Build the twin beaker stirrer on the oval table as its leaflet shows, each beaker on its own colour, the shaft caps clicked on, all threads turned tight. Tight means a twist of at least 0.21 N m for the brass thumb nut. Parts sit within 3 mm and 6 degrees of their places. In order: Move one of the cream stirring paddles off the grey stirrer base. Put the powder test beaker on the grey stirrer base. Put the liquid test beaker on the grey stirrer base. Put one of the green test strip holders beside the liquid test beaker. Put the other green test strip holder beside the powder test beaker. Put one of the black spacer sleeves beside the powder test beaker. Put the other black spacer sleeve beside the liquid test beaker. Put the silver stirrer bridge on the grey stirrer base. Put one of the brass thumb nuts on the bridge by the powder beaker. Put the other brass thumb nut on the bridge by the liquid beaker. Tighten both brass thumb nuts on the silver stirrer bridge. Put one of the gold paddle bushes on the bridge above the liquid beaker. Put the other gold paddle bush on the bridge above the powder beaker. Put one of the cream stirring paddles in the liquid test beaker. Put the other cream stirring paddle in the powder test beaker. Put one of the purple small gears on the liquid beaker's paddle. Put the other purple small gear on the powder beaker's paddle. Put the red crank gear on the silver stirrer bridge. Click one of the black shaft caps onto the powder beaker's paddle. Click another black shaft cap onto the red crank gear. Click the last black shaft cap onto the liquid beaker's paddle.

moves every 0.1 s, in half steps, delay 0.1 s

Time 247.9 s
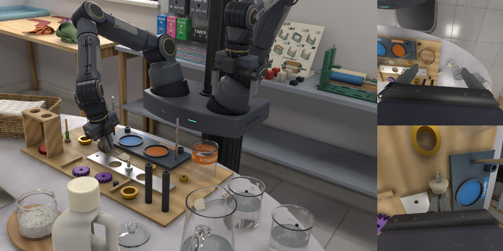C524 R437659549520596520560472575014e414557599 L533595513500600500581500441110e578513574

hold
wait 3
R500500500500500500514
hold
hold
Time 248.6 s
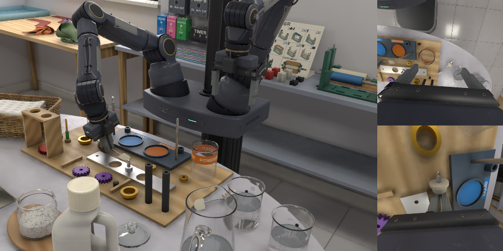C524 R437659549520596520560472575008e414557599 L533595513500600500581500441110e578513574

hold
hold
hold
R500486502 L494514504
